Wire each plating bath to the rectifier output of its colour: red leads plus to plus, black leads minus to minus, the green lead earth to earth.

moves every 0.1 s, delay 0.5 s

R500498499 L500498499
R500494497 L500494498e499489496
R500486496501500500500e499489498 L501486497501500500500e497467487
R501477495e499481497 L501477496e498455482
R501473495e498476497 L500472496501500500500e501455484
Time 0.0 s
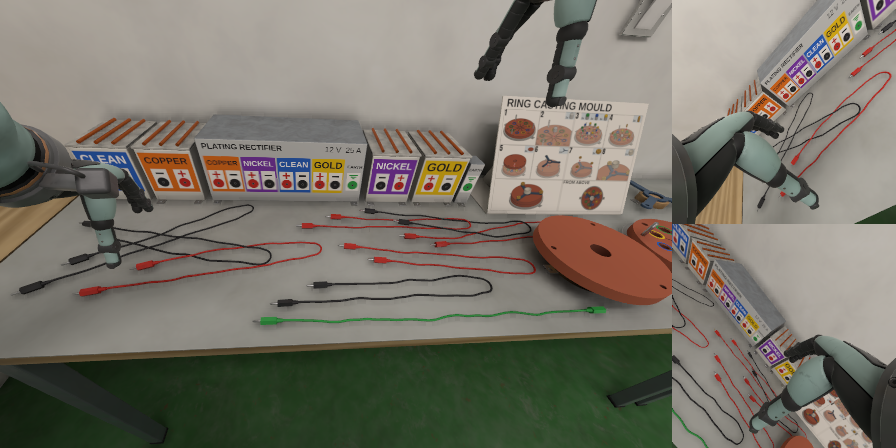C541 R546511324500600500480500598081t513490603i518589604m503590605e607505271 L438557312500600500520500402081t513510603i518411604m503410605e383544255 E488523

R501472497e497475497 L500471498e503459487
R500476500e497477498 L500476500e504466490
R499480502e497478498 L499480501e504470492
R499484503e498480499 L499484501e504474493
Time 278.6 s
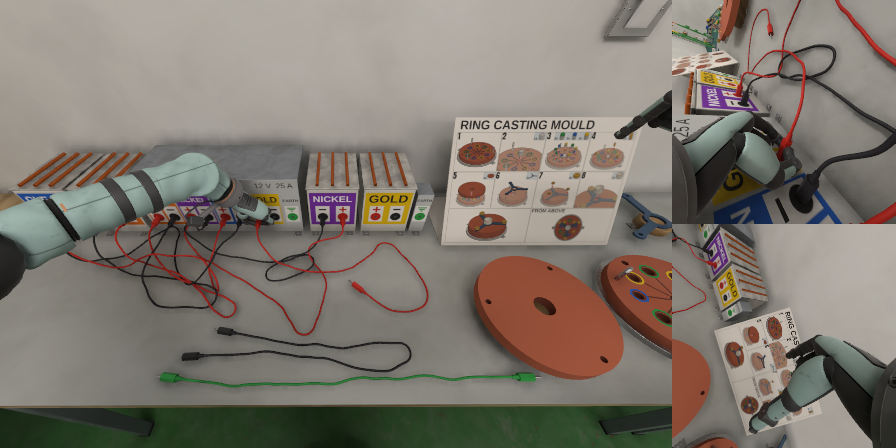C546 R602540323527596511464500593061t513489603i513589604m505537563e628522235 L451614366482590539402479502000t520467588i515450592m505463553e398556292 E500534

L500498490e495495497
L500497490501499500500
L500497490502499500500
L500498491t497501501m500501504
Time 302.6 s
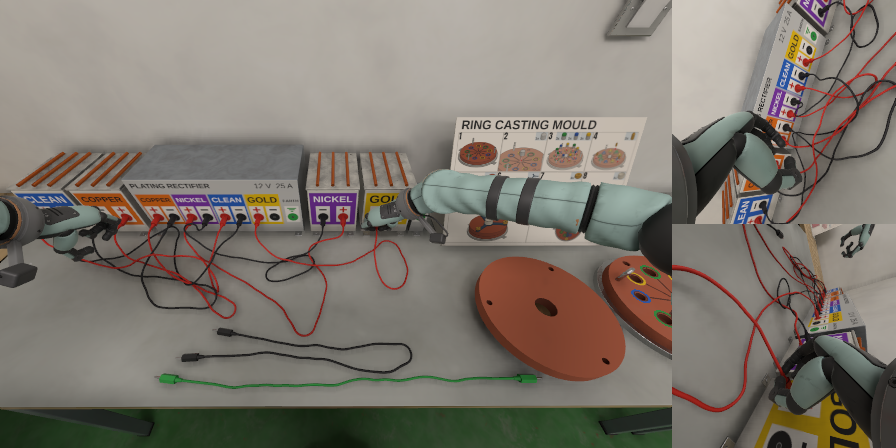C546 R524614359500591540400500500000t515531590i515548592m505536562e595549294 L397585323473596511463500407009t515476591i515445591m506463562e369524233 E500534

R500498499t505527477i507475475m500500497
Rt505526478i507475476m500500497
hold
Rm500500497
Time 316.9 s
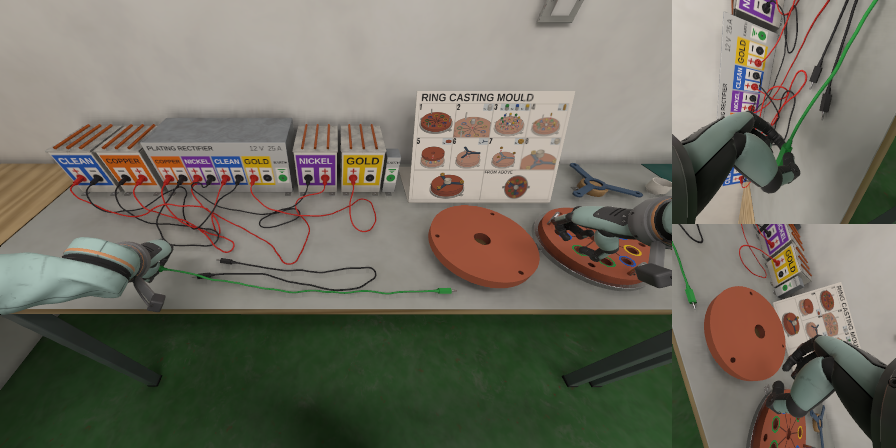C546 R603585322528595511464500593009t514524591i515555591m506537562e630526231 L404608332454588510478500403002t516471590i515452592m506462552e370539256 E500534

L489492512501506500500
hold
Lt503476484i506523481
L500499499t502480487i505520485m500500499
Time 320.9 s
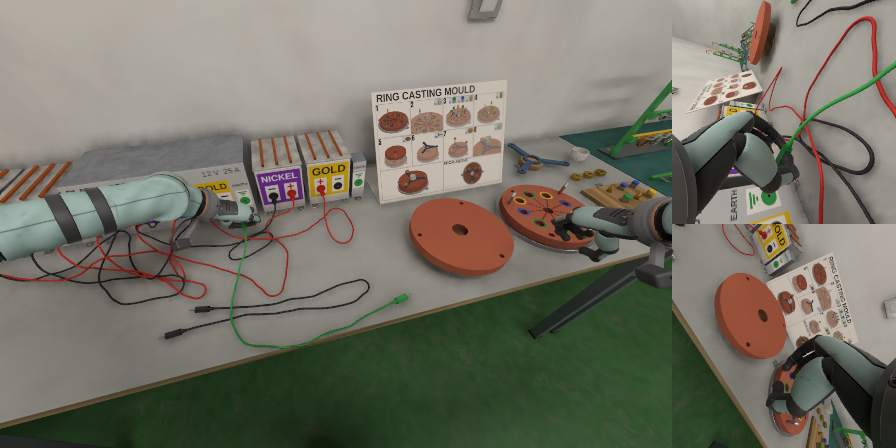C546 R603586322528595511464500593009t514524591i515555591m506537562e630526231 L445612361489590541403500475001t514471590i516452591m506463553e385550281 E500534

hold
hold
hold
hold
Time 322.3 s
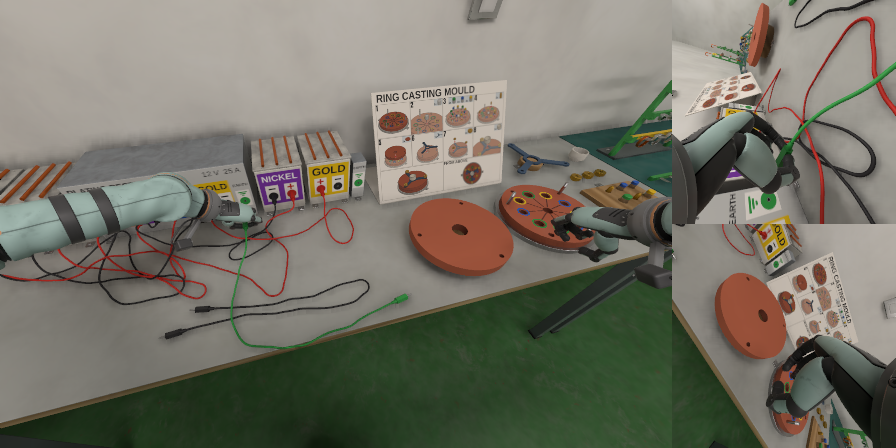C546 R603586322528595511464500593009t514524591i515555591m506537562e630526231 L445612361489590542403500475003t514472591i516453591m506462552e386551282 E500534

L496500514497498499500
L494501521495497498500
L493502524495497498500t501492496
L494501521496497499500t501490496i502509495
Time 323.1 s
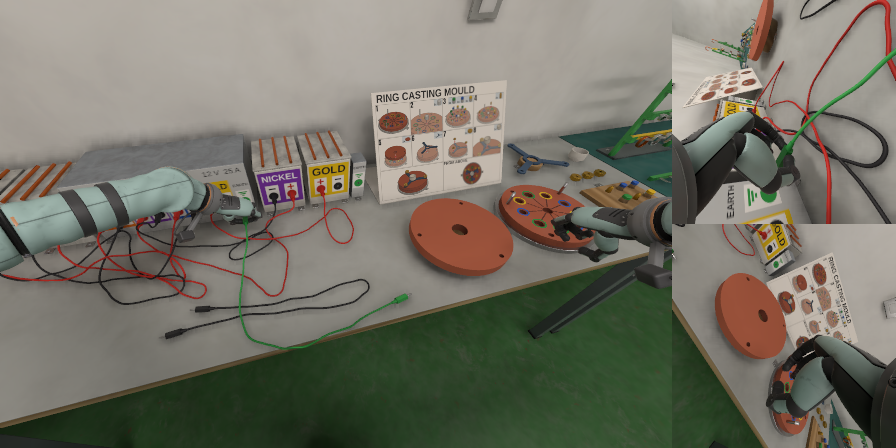C546 R603586322528595511464500593009t514524591i515555591m506537562e630526231 L444613367490592538404500473003t515473591i515453591m506462552e390553285 E500534

L498499506t501493497i502507496
L498499506
L498498507i501507496
L498498505
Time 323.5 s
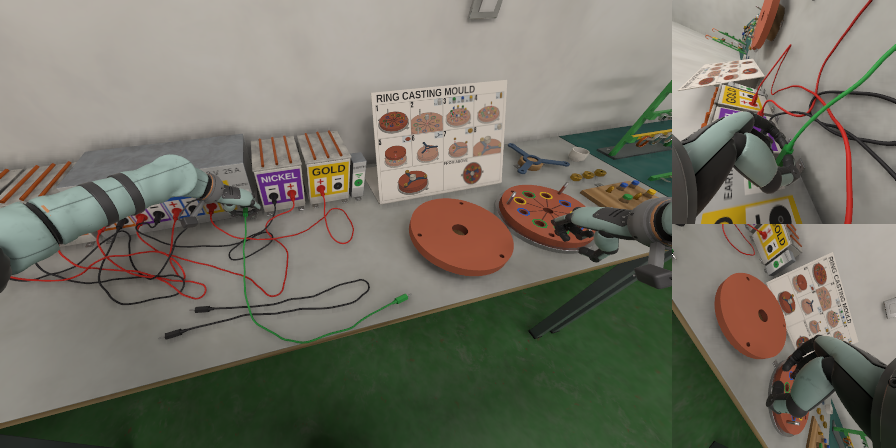C546 R603586322528595511464500593009t514524591i515555591m506537562e630526231 L441614375490594532405500470002t515472591i515453591m506462552e396557290 E500534

hold
Lt500491496i501508495
L498499500t500490495i501510494
Lt501488494i502511493
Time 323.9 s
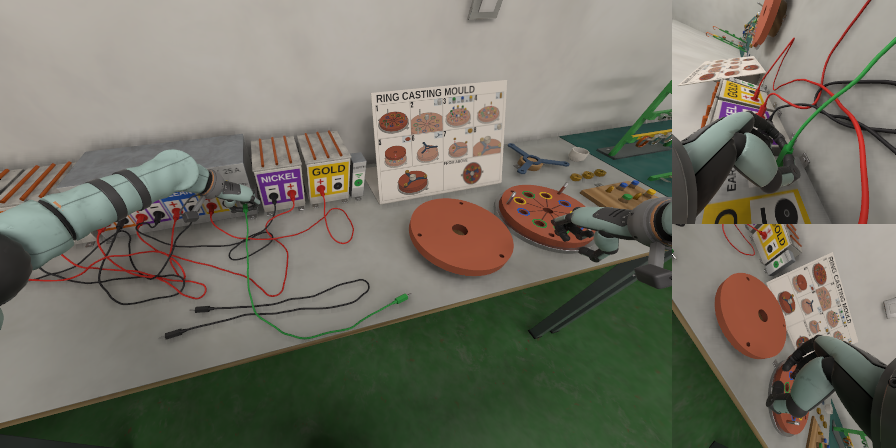C546 R603586322528595511464500593009t514524591i515555591m506537562e630526231 L441614378490594532405500470003t515472591i517452591m506462552e399558292 E500534

Lt501487493i502512492
L498498501t503479487i505519486m500501501
L497498503t505472478i507525477
L496499505t504472478i507525476
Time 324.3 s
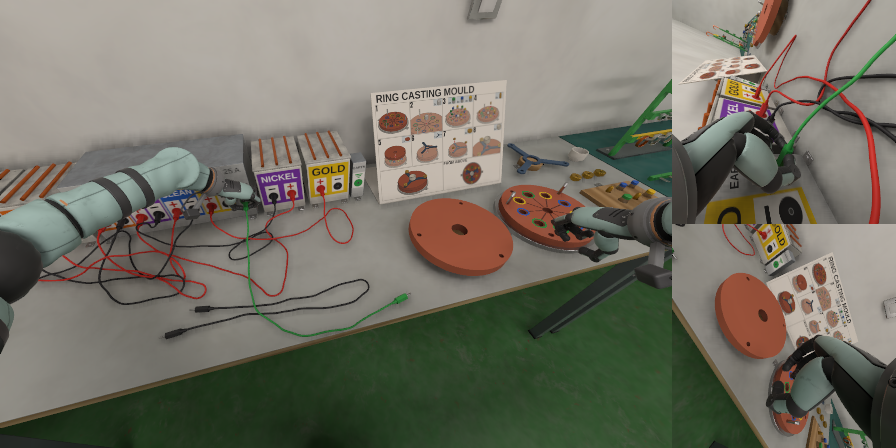C546 R603586322528595511464500593009t514524591i515555591m506537562e629526231 L440614380490594532405500470003t515472591i516452591m506462552e400558293 E500534

L496499505i507526475
L495499505t502473480i507526474
L495499507i507527474
L495499509
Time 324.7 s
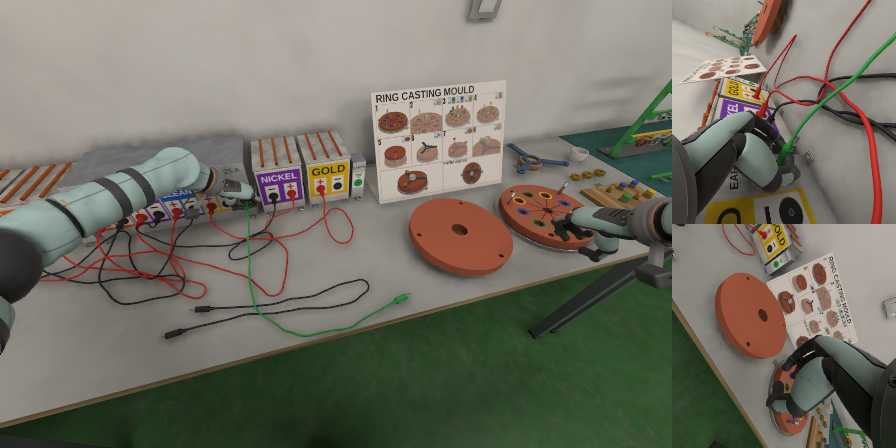C546 R603586322528596511464500593009t514524591i515555591m506537562e629526231 L441614380490594532405500470002t515472590i515452591m506462552e400558293 E500534

L495500510
L496499508
Li507527475
L498498505
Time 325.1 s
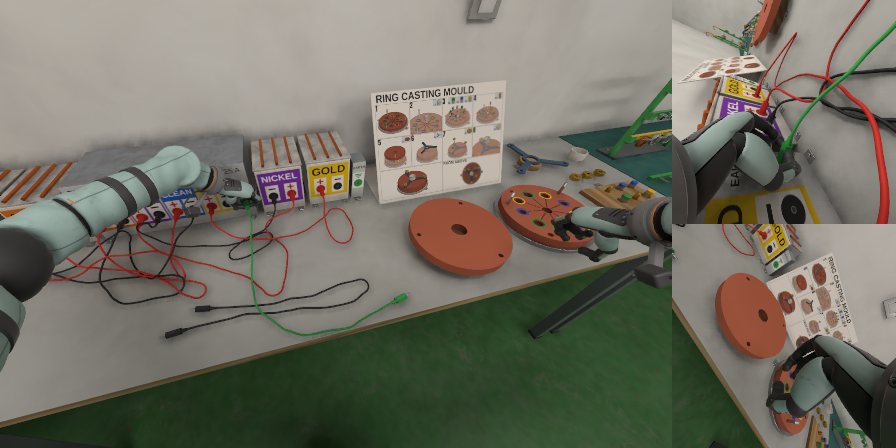C546 R603586323528595511464500593009t514524591i515555591m506537562e629526232 L440614382490594532404500471000t518469589i516451592m506463553e402559294 E500534

hold
hold
L497498506
L497499507
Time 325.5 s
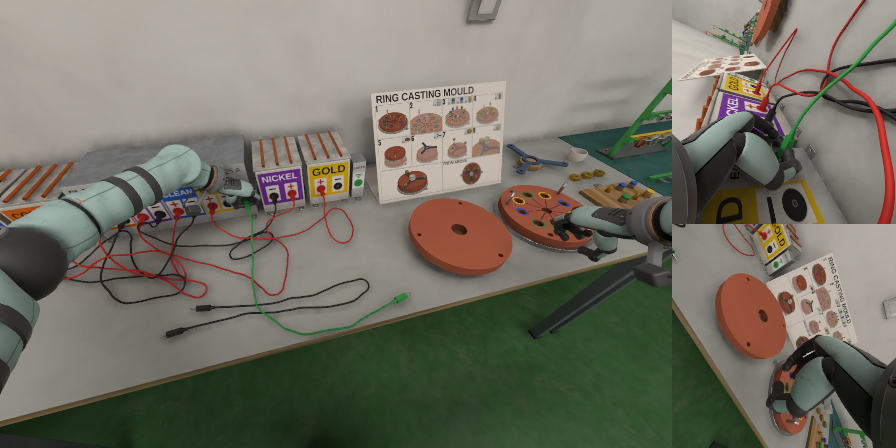C545 R603586323528595511464500593009t514524591i515555591m506537562e629526232 L439615384490594532404500471000t519468588i516451591m506463553e405561296 E500534

L497499508
L496499508
L496499508
hold
hold
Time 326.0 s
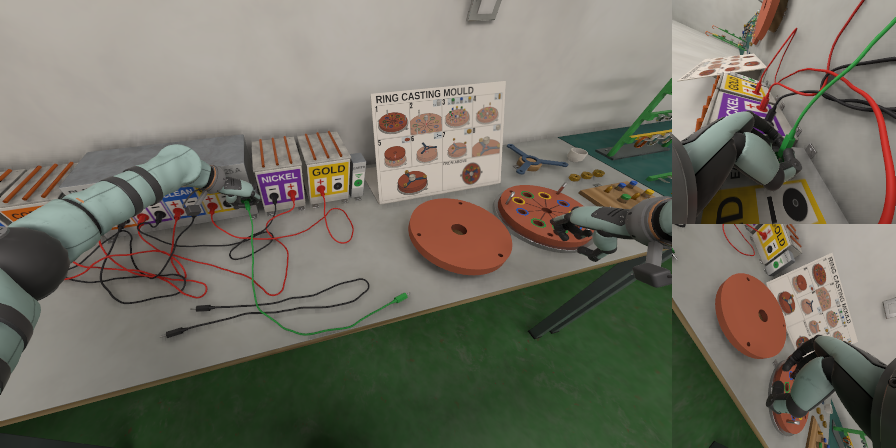C545 R603586323528595511464500593009t514524591i515555591m506537562e629526233 L439615384490594533404500471000t520468588i516451591m506463553e405561296 E500534

L497499503t499486492i503516490
L499499499t501500500i500501500
L499500499t500501500i500499500
Lt500501500
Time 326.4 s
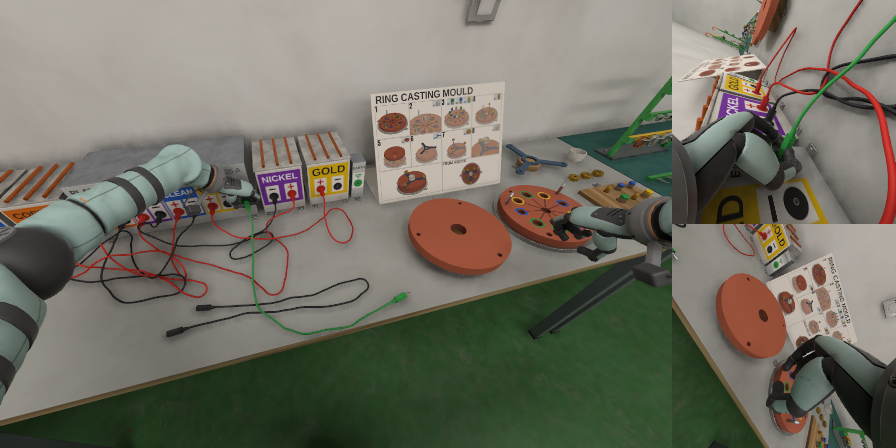C545 R603586323528595511464500593009t514524591i515555591m506537562e629526233 L439615385490594533404500472000t520468588i515452591m505463553e406561297 E500534

L498499499t500501499i500498499
L499499498t500502500i500498500
L500499496501500500500i500498500
L501498493502501500500e492496497
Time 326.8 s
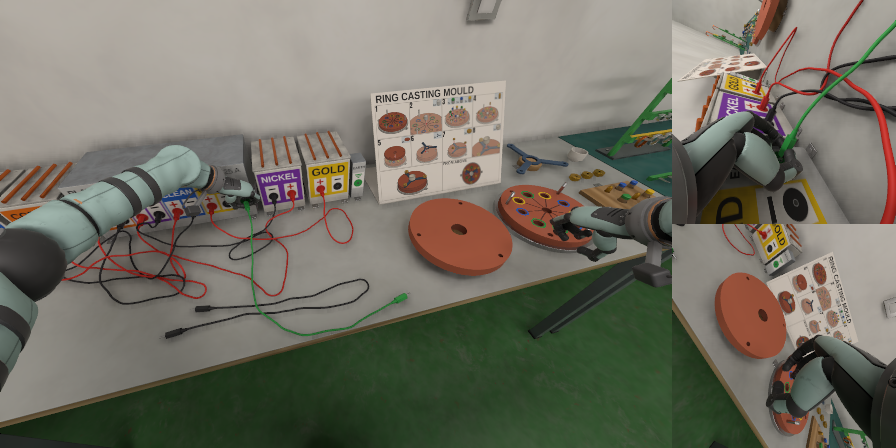C546 R603586323528596511464500593009t514524591i515555591m506537562e629526232 L439615384490594533404500471001t520470589i515451592m505463553e404561295 E500534

L502497490502502500500
L502496489502502501500
L502496490502502501500t498500501i500499500m500501503
L502498491502502500500t496500501m500501506
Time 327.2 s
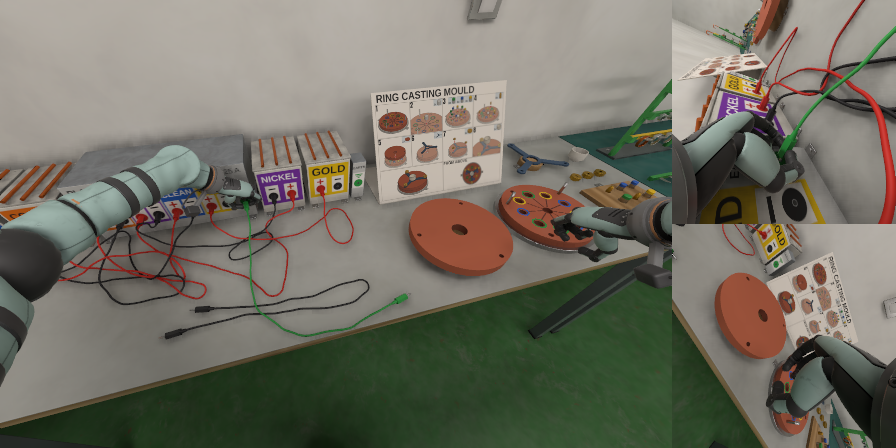C546 R603586322528596511464500593009t514524591i515555591m506537562e629526231 L439615383490594533405500470004t520473588i515448592m506463553e404560294 E500534

L502498491502502500500t496501502m500501506
L503498491502502501500t497501501m500500505
L501498494t498501501i499500500m500500504
L500498497
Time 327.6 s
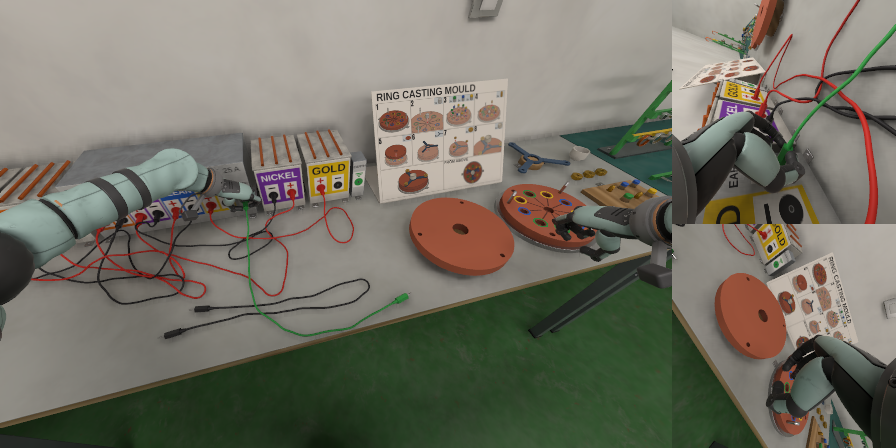C546 R603585322528595511464500593009t514524591i515555591m506537562e630526230 L440614379490592537404500473006t520473589i515447592m506463553e399558292 E500534

hold
hold
hold
hold
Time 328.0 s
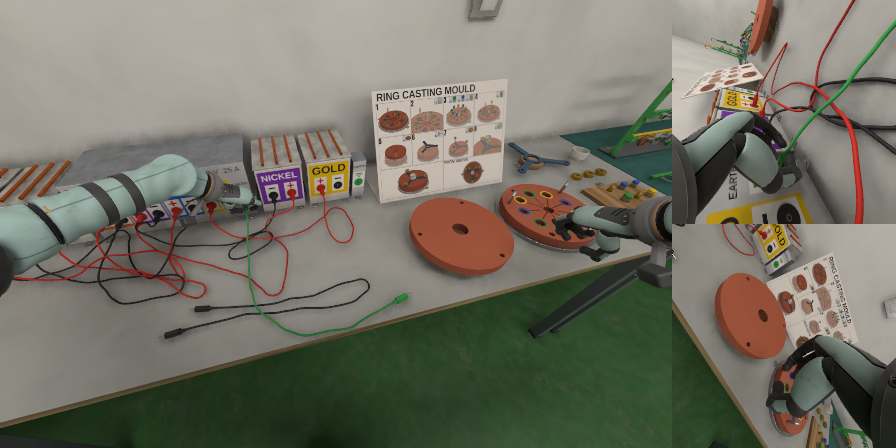C546 R603585322528595511464500593009t514524591i515555591m506537562e630526230 L441613376490591540403500476006t516474590i515447592m506464560e395557289 E500534

Lt500495500i501505500
hold
Li501505500
Lt500497500i501505500
Li500505500
Lt499497500i500505500
Lt500495497i501506496
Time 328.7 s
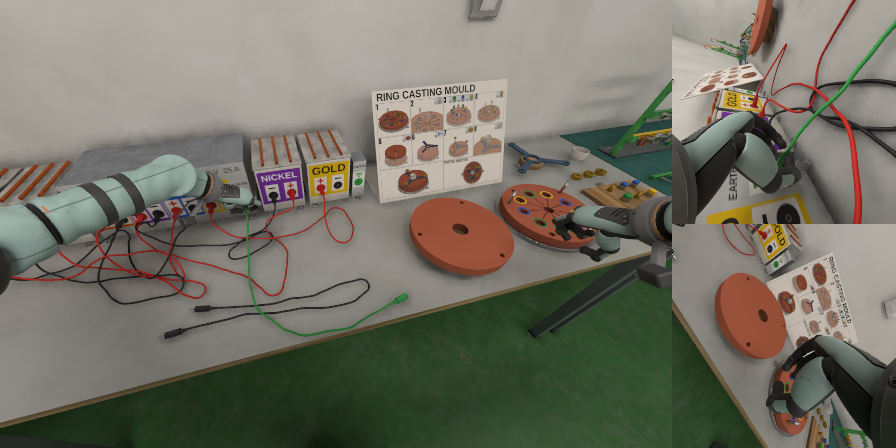C546 R603585322528595511464500593009t514524591i515555591m506537562e630526230 L441613376490591539403500476003t515472591i515449592m506464562e395557289 E500534

Lt502482488i504517487m500500498
Lt505473477i507525475m500500497
Lt505471473i507526472
Lm500500497
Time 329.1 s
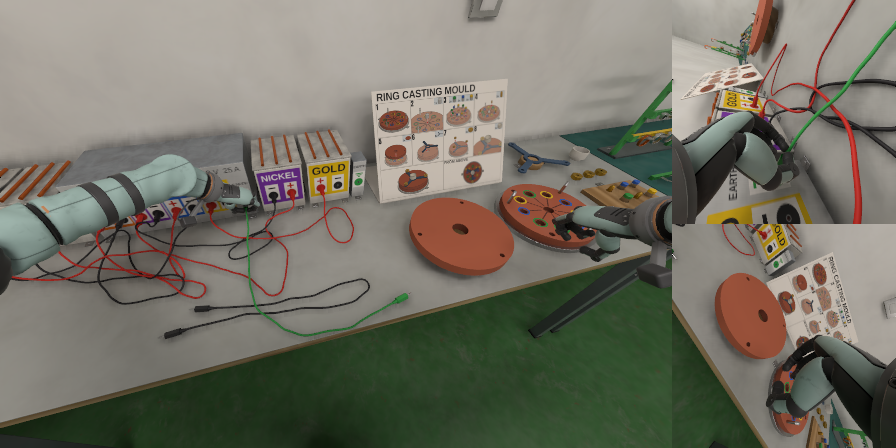C546 R603585322528595511464500593009t514524591i515555591m506537562e630526230 L441613376490591539403500476000t515469591i516454593m506464562e395557289 E500534

Lt505472475i507526473m500500497
Lt504475480i506524478
Lt503478484i505522482m500500497
Lt503481487i504519485
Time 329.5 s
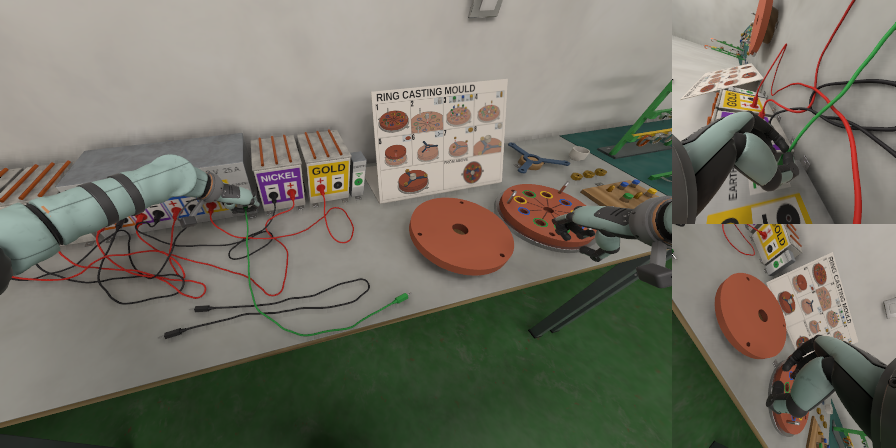C546 R603585322528595511464500593009t514524591i515555591m506537562e630526230 L441613376490591539403500476000t515468591i516456592m506464560e395557289 E500534

L500498500t502485490i503516489m500500497
L499498501
L498498502t503482487i504518486m500499498
L497498503t503479485i505520483
L497499504t504476482i506522480
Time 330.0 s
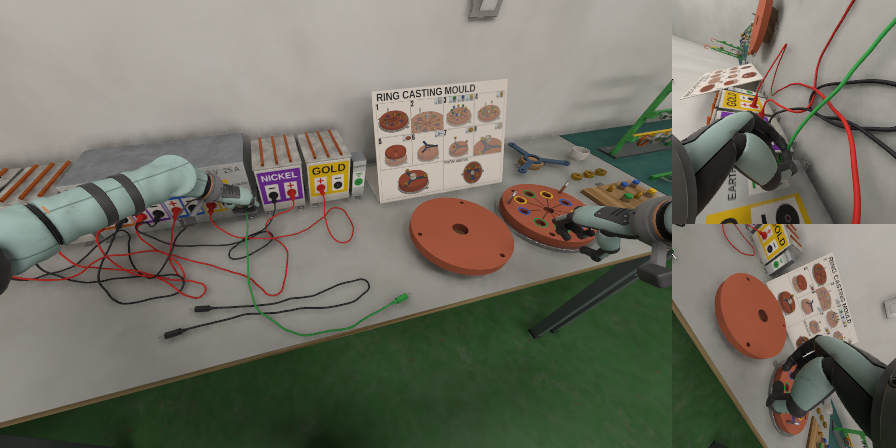C546 R603585322528595511464500593009t514524591i515555591m506537562e630526230 L441613376490591539403500476000t515467590i516456592m506464556e395557289 E500534

L497499506t504474479i506524477
L496499507t505472476i507526474m500499500
L496499508t505472475i507526473
L497499507
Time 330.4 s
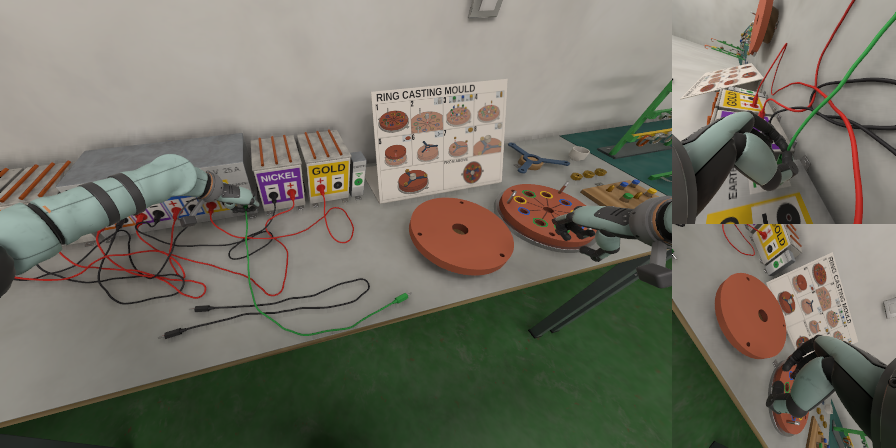C546 R603585322528595511464500593009t514524591i515555591m506537562e630526231 L441613376490591539403500476000t515468591i516456592m506463553e396557290 E500534

L497499508
hold
hold
L498499502t505473477i506526475
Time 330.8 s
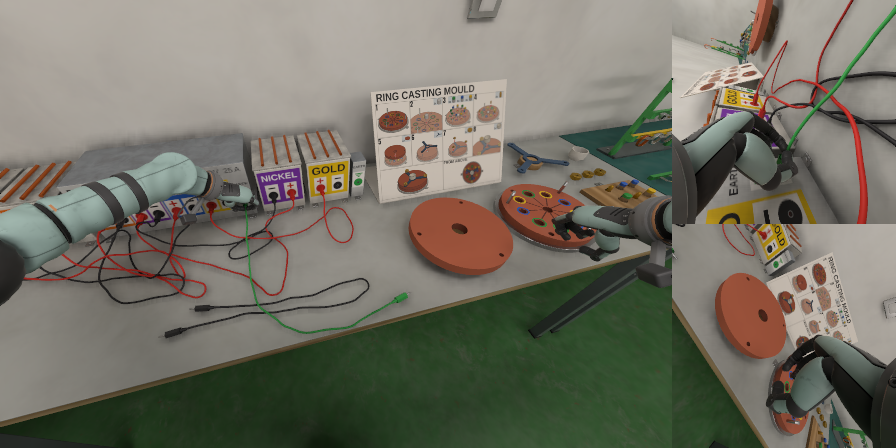C546 R603585322528595511464500593009t514524591i515555591m506537562e629526231 L440614378490591539403500476000t515467590i516456592m506463553e397558291 E500534

L499499498t503479484i504520483m500501502
L499499498t501495496i501505495m500502506
Lt500507500i499492500m500501506
Lt499509501i498489500m500501507
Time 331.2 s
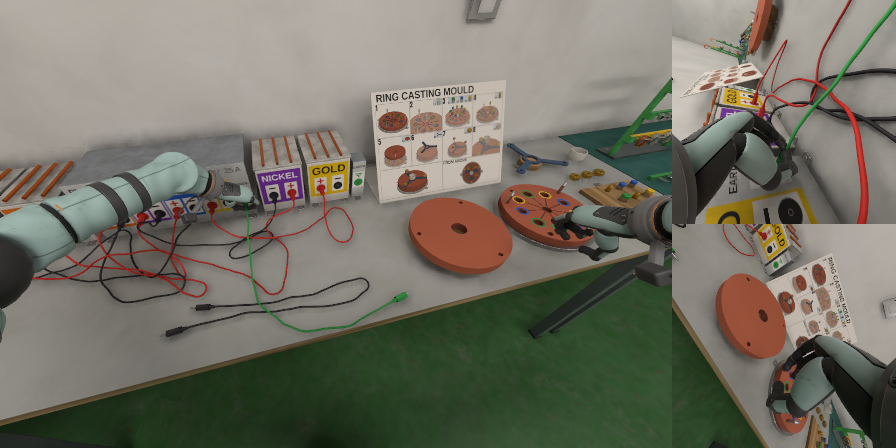C545 R603585323528595511464500593009t514524591i515555591m506537562e629526233 L440614380490591540403500476000t515467589i516456591m506462553e398559293 E500534

L500499499t499509502i498489501
Lt499505501i499495501
Lt500501500
Li500501500
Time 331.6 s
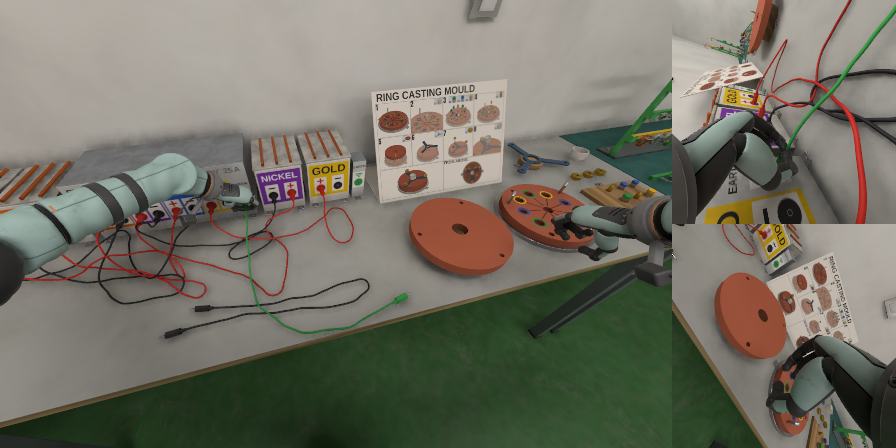C546 R603586322528596511464500593009t514524591i515555591m506537562e630526231 L440614378490591540403500476000t515468590i516456591m506463555e397558290 E500534

Lt500499500
R494499499t500496500i499504500 L500493495
R483501498501499499500 L502484490
R471504496501498498500 L500475483500498500500
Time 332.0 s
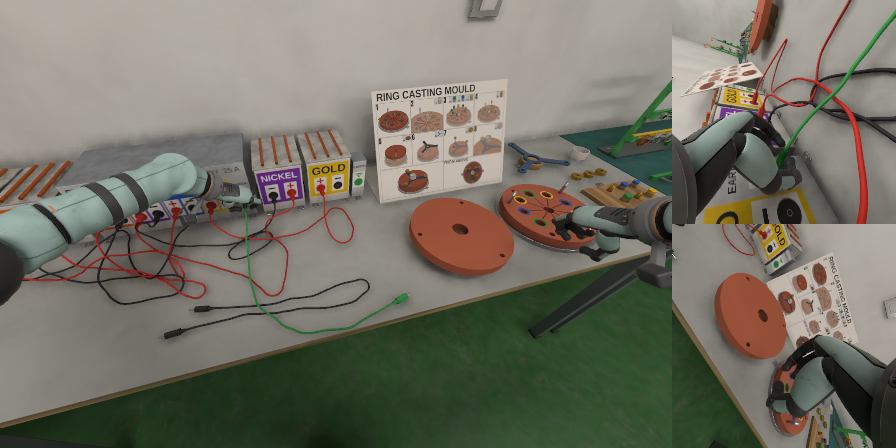C546 R603585322528595511464500593009t514524591i515555591m506537562e630526230 L441614378490591540403500476009t515476591i514444591m506464562e397558290 E500534

R460507495501498497500i500501500 L496470474500495499500e479473484
R454509495501498497500 L486470468499491499500
R452511495502498497500 L474473465497485499500
R452513495502498497500 L468477465497481499500
R453515496502498497500 L465479465497480498500
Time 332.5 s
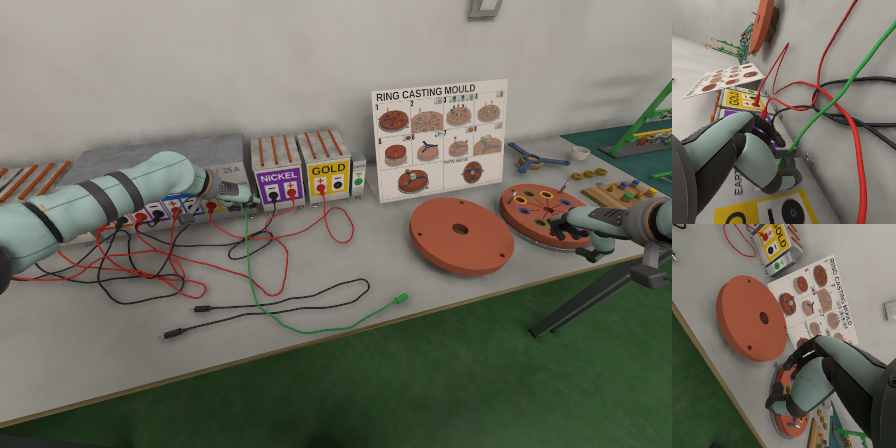C546 R599586322528595511463500593013t514522591i514558591m506537562e629526232 L441611376490591540403500476008t515476590i515445591m506464562e394556289 E500534

R454517495501498497500e478506553 L464481464497479498500
R455518495501497497500 L464482464497478498500
R456519495502497497500 L463484464497478498500
R456521495502498497500 L463486463497478498500
